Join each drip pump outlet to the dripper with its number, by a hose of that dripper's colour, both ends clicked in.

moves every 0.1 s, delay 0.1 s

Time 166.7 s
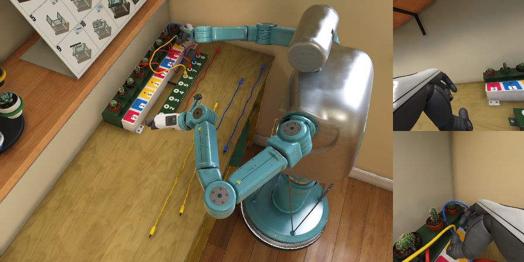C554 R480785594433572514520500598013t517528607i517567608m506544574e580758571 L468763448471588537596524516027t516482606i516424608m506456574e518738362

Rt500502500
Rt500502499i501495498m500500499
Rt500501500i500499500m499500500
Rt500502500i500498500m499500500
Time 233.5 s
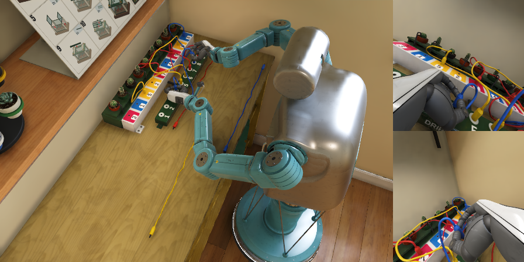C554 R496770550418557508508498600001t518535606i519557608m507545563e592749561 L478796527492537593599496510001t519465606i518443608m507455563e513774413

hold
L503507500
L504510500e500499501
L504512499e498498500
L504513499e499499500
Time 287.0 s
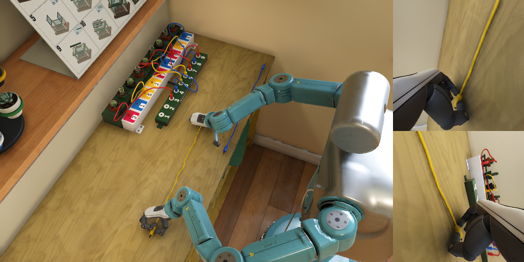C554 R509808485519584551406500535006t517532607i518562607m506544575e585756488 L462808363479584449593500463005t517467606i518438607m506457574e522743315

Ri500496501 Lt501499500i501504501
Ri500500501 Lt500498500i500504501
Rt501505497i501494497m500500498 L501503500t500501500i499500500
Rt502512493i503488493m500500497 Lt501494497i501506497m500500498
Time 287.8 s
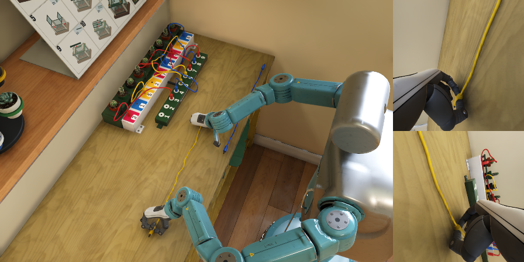C554 R509808485519584551406500535000t518536605i519558607m507544571e585756488 L462807363479584449593501463000t517464605i520442606m506457571e522743315

Rm500500497 Lm500500497
Rm500500497 Lm500500497
Lt503483490i503517489m500500497
Rm500500497
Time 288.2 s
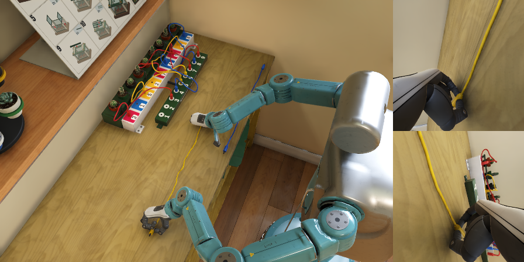C554 R509808485519584551406500535000t518536605i519558607m507544567e585756488 L462807364479584449593501463000t517464605i519442607m506457568e522743315

Lm500500497
R500499499 L501499500
R500493498m500501498 L501493502
R499485497500501501500t502515491i503483489 L501482503502500500500t502485491i503516489m500499498
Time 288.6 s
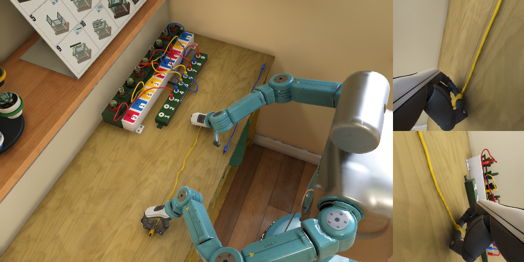C554 R509807484519584551407500535000t517536605i519558607m507544565e585756488 L462807364480584449593500463000t518464605i519442607m506457564e522743315

R499477497499502503500t502512494i502487492m500501498 L501472503505499500500t501489494i502513492
R500473497497503506500t501507497i501490495m500501498 L501468503509497500500t501493497i501509495m500499498
R500474499494506509500t501506497i500491495 L502468505514496499500t501494497i501508495m500499499
R502475502493508512500i500491495 L503469507517495499500e504487486
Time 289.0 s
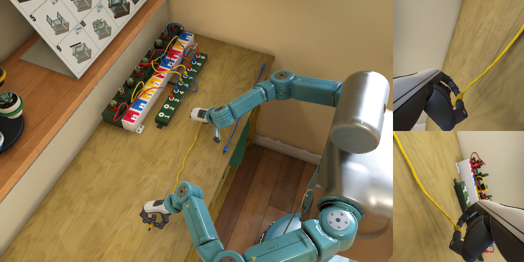C554 R508797483515587548408495539001t517535606i519558608m507545562e585754489 L463796365481589458594503465001t517465605i519442607m506455562e522739312

R504475505493508513500m500500501 L503472510517495499500
R506476506493508513500 L504476515517495500500
R507478506493508512500e511497514 L507481520518495500500
R508478505493508513500e511497514 L508486525518495499500
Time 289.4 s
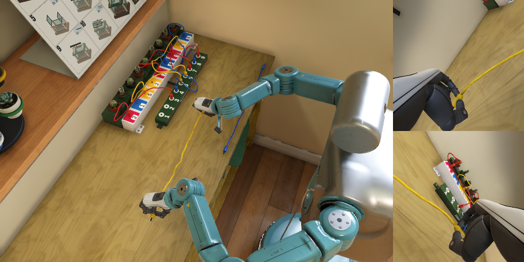C554 R510787484503593537416483551002t518535606i518557608m507546562e589752495 L465784372484597481596511474001t518465605i519442607m506455562e524735307

R509477504492508513500 L509489528517495499500
R510478504492508513500 L510490530517495500500
R511479504493508513500 L510489530518495500500
R512479504493508512500 L509489529518495500500
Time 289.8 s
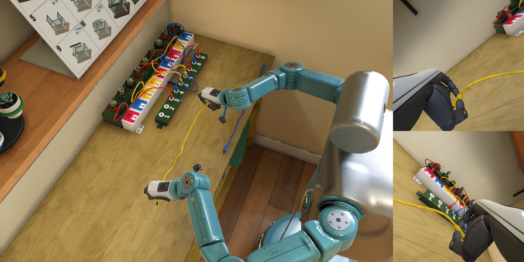C554 R513777486488596527427473563002t517535606i518557608m507546563e594752500 L469779385486599505598515485001t518465605i519442607m506455562e523736308

R512479505493508512500 L509490529518495500500e498503506
R512480505493509513500 L510491529518496499500
R512480505493509513500 L510490529517496499500
R510484503494506510500 L507492522513496500500
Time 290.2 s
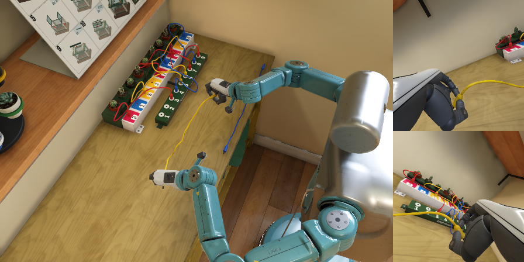C554 R518768487472594519442467574002t518535606i518557608m507546563e600753504 L473775398486594530599516496001t518465605i519442607m506455562e522738311

L503496511507498500500
hold
L500501500
R500500500
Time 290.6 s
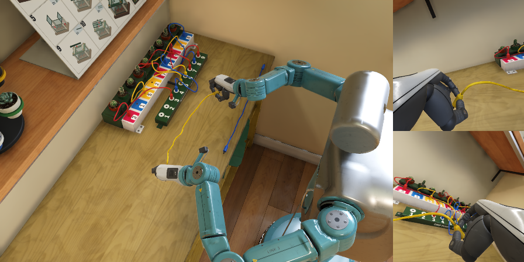C554 R520765488466593517447467578002t518535606i518557608m507546563e602754505 L475773403485591539599516500001t518465605i519442607m506455562e522740313

hold
hold
L500501500
hold
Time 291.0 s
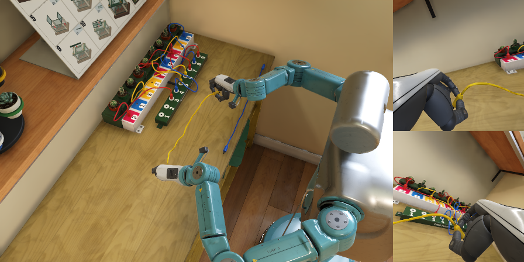C554 R520765488467593517446467578002t518535606i518557608m507546563e602754505 L475773403485591539599516500001t518465605i519442607m506455562e522740313

hold
hold
hold
hold
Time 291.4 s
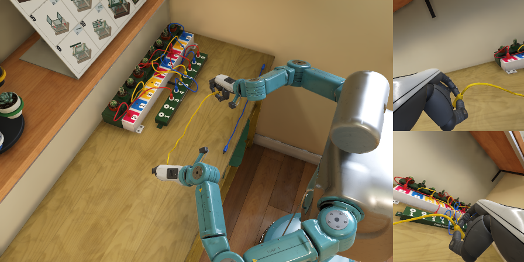C554 R520765488467593517446467578002t518535606i518557608m507546563e602753505 L475773403485591539599516500001t518465605i519442607m506455562e522740313

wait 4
B501497502
Rt501507498i502491494 B504490506
B508480511
B512471516
B516462520
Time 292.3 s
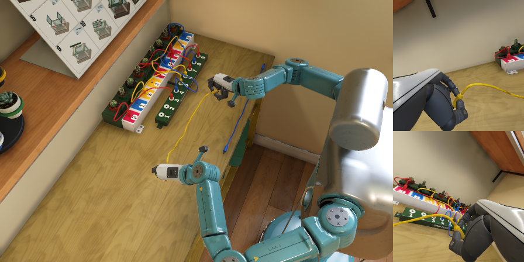C554 R518765490466593516445466577002t518534606i518557607m507546563e600753509 L475773405485591539599516502001t518465605i519442607m506455562e524740315

L500500500 B519455525
B522450529
B524445531
B525442532
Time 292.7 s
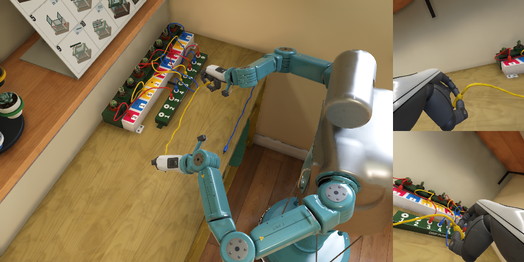C554 R510765502465593514439467572002t518534606i519557607m507546563e590753527 L473773413482591537598516509001t518465605i519442607m506455562e529740328

B525441533
B525441534
B525442533
B523446531
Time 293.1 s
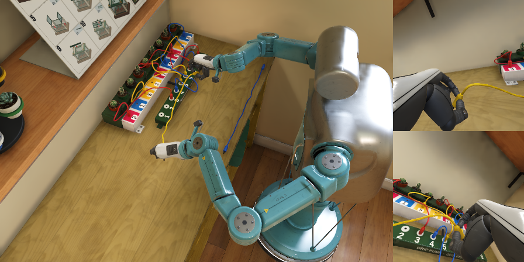C554 R498765517464593510432467566002t518534606i519557607m507546563e575753550 L471773425478591535597516520001t518465605i519442607m506455562e535740346

B521451528
B519457524
B515464520
B511472516
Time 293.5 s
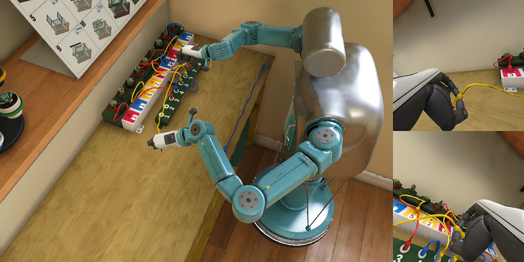C554 R487765529463593507427467559002t518534607i519557607m507546563e561753569 L468773435475591533595516528001t518465605i519442607m506455562e538740361

B508481511
B504491505
hold
hold
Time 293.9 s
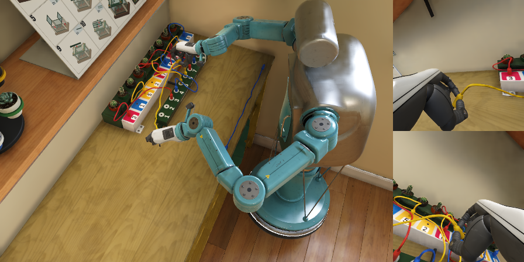C554 R481765534463593505425467557002t518534607i519557607m507546563e554753576 L466773439474591532594516531001t518465605i519442607m506455562e540740368

hold
hold
Lt501493498
hold
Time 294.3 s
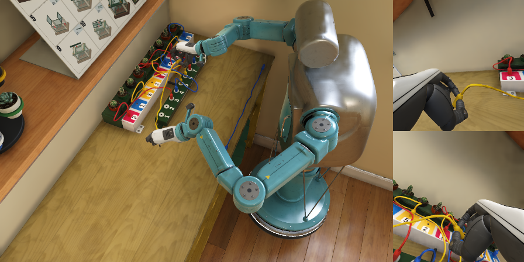C554 R482765533463593505425467557002t518534607i519557607m507546563e554754576 L466773438474591532594516531001t518465605i519442607m506455562e540740367

hold
hold
hold
hold
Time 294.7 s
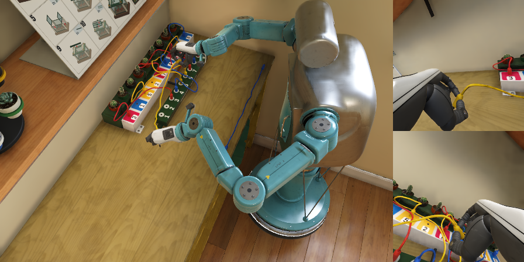C554 R482765533463593505425467557002t518534607i519557607m507546563e554754576 L466773438474591532594516531002t518465606i519442607m506455562e540740367

hold
hold
hold
R501501502495504504500 L499503515506498502500
R502503504490508507500 L498507531512497504500
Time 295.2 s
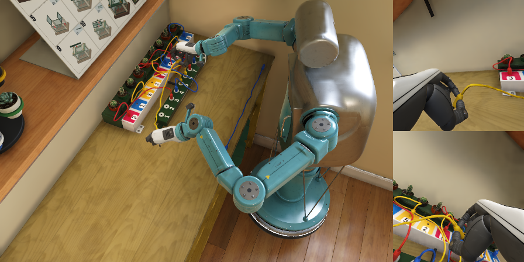C554 R482765533462592505425467557002t518534607i519557607m507546563e554754576 L466773439473591533593516532002t518465606i519442607m506455562e540740367

R502504506488510508500 L498510540515496506500
R502504506489510509500 L497509541516496506500
R502504505489510509500 L497509541516496506500t501492497i501509494e493522524
R503504505489510509500 L497510541516495506500t501493497e494522526
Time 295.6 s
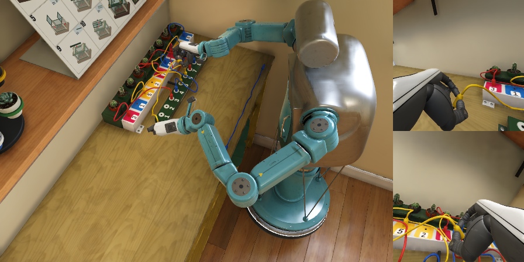C554 R482766535451587496439469573002t518534607i519557607m507546563e558758577 L465776456465579550590515541002t518465606i519442607m506455562e537749375

R502504506489510509500 L498510542516496506500e496525528
R502503505489510509500 L498510541516496506500i502508495e498526531
R502503504488509508500 L497509541516495506500t501492496i502509494e500526533
R502503505488509508500 L497509541517495507500t501493497i502508495e502526536
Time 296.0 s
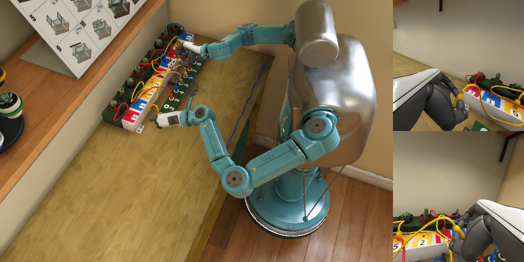C554 R483768537438578490455475586002t518534607i519557607m507546563e561764577 L463780475455562564586511550002t518465606i519442607m506455562e535759388

R502504506489510509500 L498510541516496507500t501492496i502509494e505525537
R502504505489510509500 L498509540516496506500t501490495i502511493e507522539
R502504504489510509500 L498508536514496505500t501488494i502513492e507518537
R502504505489510509500 L498507529511497504500t501486493i502514490e506514531
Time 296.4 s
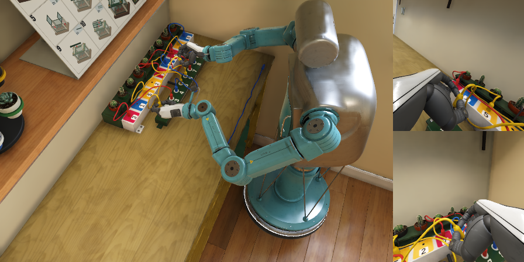C554 R483769539427567487470486594002t518534607i519557607m507546563e564768576 L462783493446541574582505557002t518465606i519442607m506455562e537769404

R502504505488510508500 L499504517507498503500i503513491e504508518
R502503504489509508500 Lt500491496i502510493
R501501502494505505500 Lt500494498i501508495
R500500501498502502500t500508496
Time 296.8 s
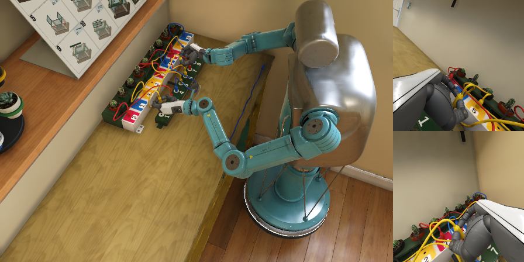C554 R484770541418556488484498599002t518534607i519557607m507546563e567773574 L462784499443533575580503559001t518465606i519442607m506455562e539773412

hold
hold
hold
hold
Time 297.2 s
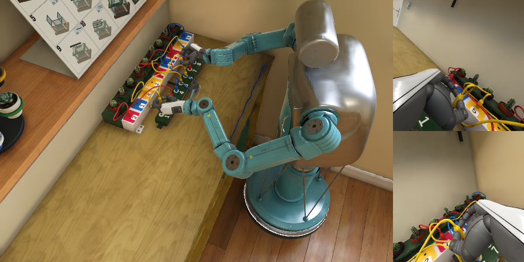C554 R484770541417555488485499599002t517534606i519557607m507546563e567774573 L462784499443533575580503559002t518466606i519442607m506455562e539773412

hold
hold
L500499499
hold
hold
